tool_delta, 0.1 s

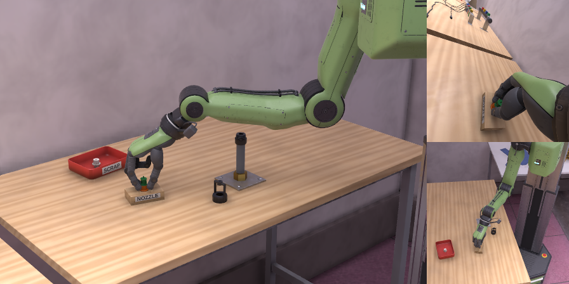R -158 690 1482, -5 100 0, -100 -5 2, 9, tips 15 36 125, 24 60 125, 6 59 126, -10 40 66. Base. Camera 1528, 0 37 93, 100 0 0

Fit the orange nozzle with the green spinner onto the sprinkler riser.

R500500500500500500491t500503500i500495500m500498500r500501499 B500500500
